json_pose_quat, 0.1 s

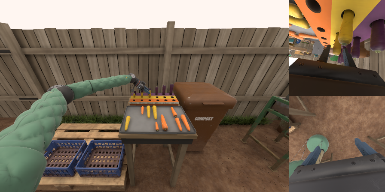R 426 -606 294, 0 0 -100, 0 -100 0, 110. L 974 153 111, 16 -76 -64, 98 20 0, 40. Base. Head 12 27. Camera 149 17 500, 87 19 -46, 21 -98 0
{"right": {"position": [0.426, -0.606, 0.294], "rotation": [0.001, -1.000, 0.000, 0.001], "gripper": 0.110}, "left": {"position": [0.974, 0.153, 0.111], "rotation": [0.331, 0.573, 0.700, -0.268], "gripper": 0.040}, "base": [0.000, 0.000, 0.000], "head": [0.213, 0.473]}

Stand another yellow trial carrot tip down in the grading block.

{"left": {"position": [0.964, 0.168, 0.127], "rotation": [0.318, 0.613, 0.668, -0.277]}}
